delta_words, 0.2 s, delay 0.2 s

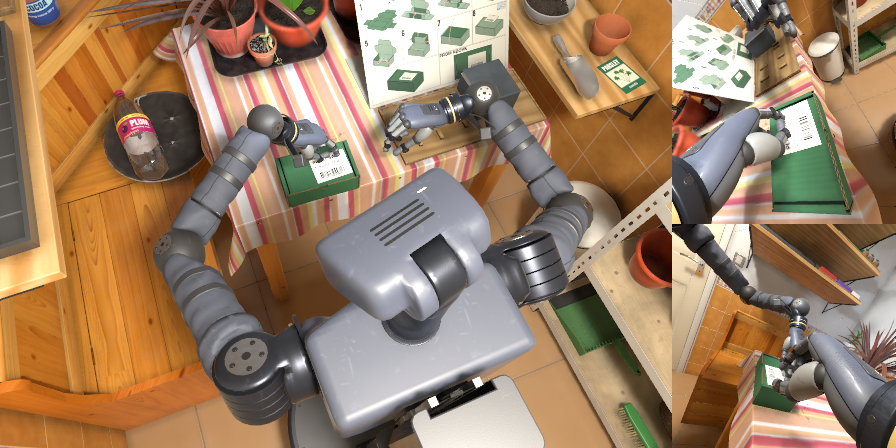R 127 969 652, -57 77 -29, -79 -61 -7, 6, tips 15 31 125, 16 62 125, 6 44 74, -10 40 66, -21 39 60. L -60 1043 668, -6 100 -4, -83 -7 -56, 0, tips 33 -78 95, 29 -110 121, 5 -41 64, -10 -37 59, -22 -38 55. Base. Camera 1880, 0 90 43, 100 0 0

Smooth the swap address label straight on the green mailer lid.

R left 1 near 1 close 1t500499500i499499500m500500500r500500500l500500500 L right 2 near 4 tipaway 0t500500500i500500500m500500500r500500500l500500501 B500500500
